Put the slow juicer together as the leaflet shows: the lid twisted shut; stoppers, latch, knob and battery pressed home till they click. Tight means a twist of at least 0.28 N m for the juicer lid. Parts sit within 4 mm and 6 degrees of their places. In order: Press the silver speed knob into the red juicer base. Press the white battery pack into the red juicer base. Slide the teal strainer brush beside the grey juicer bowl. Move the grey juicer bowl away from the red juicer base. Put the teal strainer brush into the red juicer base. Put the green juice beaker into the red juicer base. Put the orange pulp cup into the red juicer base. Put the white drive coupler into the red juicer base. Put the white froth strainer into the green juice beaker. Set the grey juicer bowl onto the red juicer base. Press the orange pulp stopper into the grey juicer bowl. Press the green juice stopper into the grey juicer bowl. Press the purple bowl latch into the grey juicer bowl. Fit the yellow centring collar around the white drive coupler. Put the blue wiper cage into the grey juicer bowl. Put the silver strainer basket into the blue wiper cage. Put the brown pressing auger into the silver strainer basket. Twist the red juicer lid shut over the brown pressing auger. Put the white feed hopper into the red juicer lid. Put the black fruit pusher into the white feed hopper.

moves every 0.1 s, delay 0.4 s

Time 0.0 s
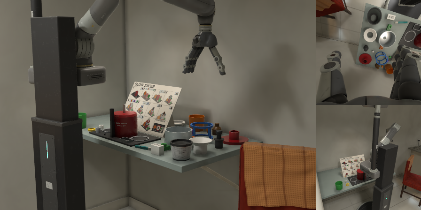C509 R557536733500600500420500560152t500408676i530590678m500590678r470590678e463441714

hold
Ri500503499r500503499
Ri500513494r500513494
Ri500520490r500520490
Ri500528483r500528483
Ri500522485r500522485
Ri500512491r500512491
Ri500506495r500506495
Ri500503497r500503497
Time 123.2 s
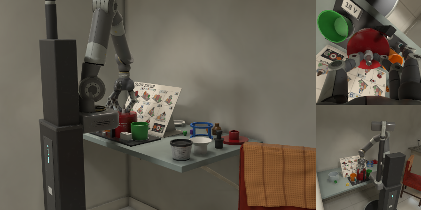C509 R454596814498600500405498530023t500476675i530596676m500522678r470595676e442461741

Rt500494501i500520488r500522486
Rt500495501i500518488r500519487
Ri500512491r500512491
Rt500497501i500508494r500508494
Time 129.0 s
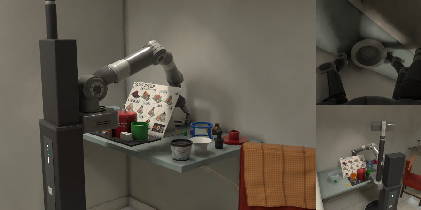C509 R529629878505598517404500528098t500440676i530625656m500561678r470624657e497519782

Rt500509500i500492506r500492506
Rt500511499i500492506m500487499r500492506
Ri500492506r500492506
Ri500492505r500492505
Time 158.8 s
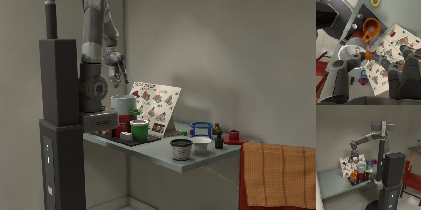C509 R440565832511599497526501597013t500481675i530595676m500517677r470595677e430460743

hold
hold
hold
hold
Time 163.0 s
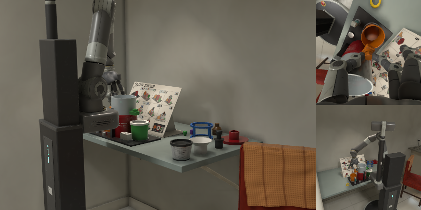C509 R437589832510599497530499595016t500479674i530595676m500519677r470595676e439463754

hold
Rt500499500i500507497m500501500r500507497
Rt500497501i500518490m500502500r500518490
Rt500497502i500520488m500502501r500520488
Rt500497502i500518488m500502501r500519488
Rt500497501i500513490r500513490
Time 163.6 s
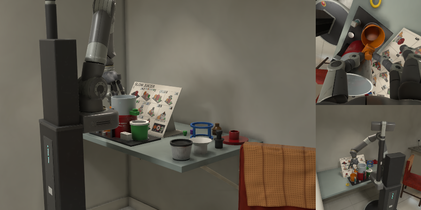C509 R437589832510599497530500595023t500477674i530596676m500523677r470595676e439463754

Ri500509493r500508494
Rr500503497
R500493500r500505496
R500482500
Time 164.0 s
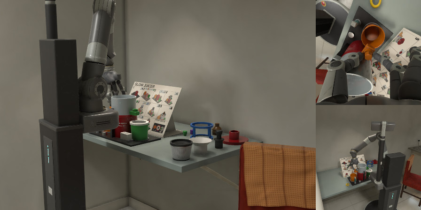C509 R437589832510599497530500595028t500474676i530617663m500525678r470619662e439463754

R501469500
R501458499
R510457498500500501500
R527467495501500503500i500500499
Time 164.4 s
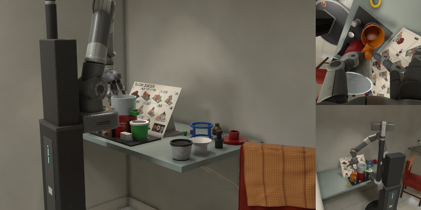C509 R437587832510599497530500595030t500472676i530624657m500525678r470623659e439463753

R543478492502500505500t500496500m500504500
R550487491502500506500i500501499
R552491491503500506500
R553493491503500506500
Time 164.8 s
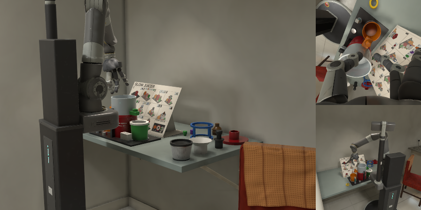C509 R440570832509600498530499595030t500472676i530624657m500525678r470625657e432460744

R553493490503499506500
R552493490503499505500
R552493490502500505500
R552492490502500506500
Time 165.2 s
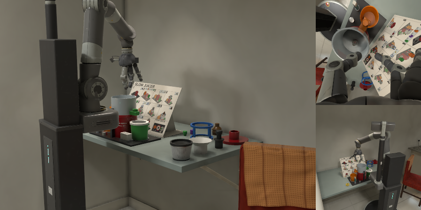C509 R462564828500600502530498595037t500469676i530625656m500529678r470625657e431460739

R553493491503500506500
R552493490503500505500
R551493490503500505500
R551493491503500506500
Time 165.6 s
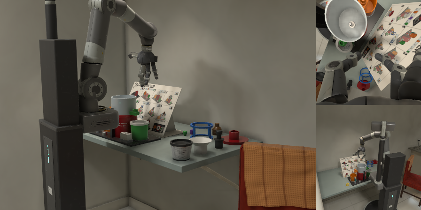C509 R485561824491599506529497596038t500468676i530625657m500529678r470625657e439461741

R552493491503500506500
R552493490503500506500
R552495490503500506500
R551500491503500505500e545526502
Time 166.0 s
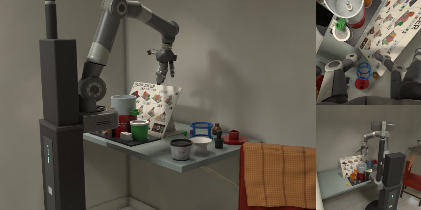C509 R508557820482598511529495596038t500468676i530625657m500529678r470625657e453464743

R540514493502500504500e538524501
R520535496501500502500
R505549500
R500553501
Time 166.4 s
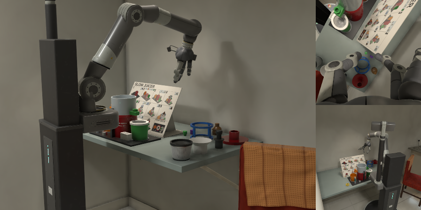C509 R531555816472595515529493595038t500468676i530625657m500529678r470625657e471472746

R500553500
R499552500
R499552500
R500552500
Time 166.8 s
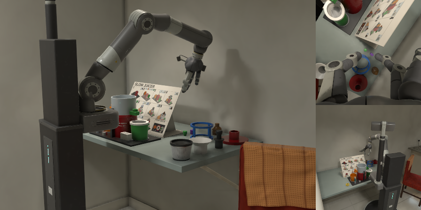C509 R539571815469594516529493595038t500468676i530625657m500529678r470625657e483481747

R500551500
R499549500
R499542500
R500532500
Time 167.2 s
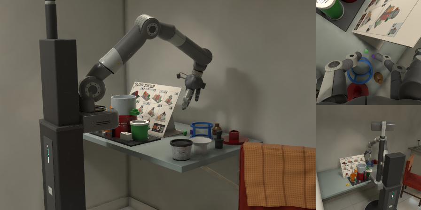C509 R539591815469594516529493595038t500468676i530625657m500529678r470625657e490486748

R500519500
R500507500
hold
hold
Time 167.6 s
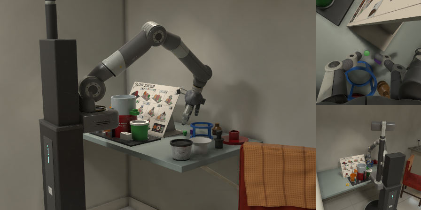C509 R539615815469594516529493595038t500468676i530625657m500529678r470625657e497495751

R500500500
R500502500
R499509500
R499517500
R499519500
